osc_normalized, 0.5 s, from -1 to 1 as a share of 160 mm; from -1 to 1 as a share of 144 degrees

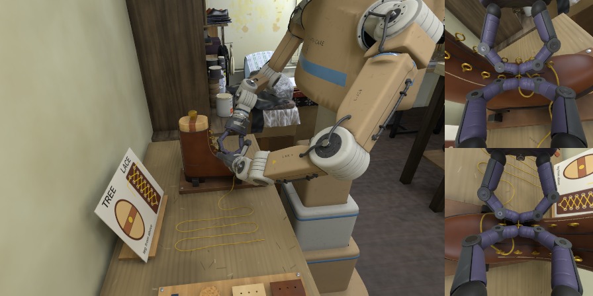R 391 16 121, 41 59 -70, 86 0 50, 0, tips 0 -8 130, 0 6 131. L 393 25 119, 22 -91 -36, -86 -1 -50, 0, tips 0 7 130, 0 -7 131. Base. Camera 447 828 642, -4 -86 -51, -100 8 -5

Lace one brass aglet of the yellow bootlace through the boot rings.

[-0.006, 0.002, -0.001, 0.000, 0.000, 0.000, 1.00, 0.000, 0.000, 0.000, 0.000, 0.000, 0.000, 0.000, 0.000, 0.000, 0.000, 0.000, 0.000, 1.00, 0.000, 0.048, 0.022, 0.000, -0.067, 0.038, 0.000, 0.000, 0.000]
